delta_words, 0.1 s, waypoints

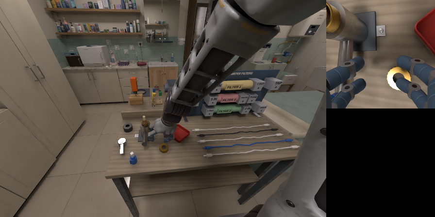R -19 416 369, -26 93 28, 96 24 10, 45, tips 18 -30 147, 18 31 147, -18 31 147, -18 -31 147. Camera 493, 0 56 83, 100 0 0

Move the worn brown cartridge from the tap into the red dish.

R left 17 up 25 away 13 tipaway 11 tipleft 2 open 1i500501500m500500500r500500500
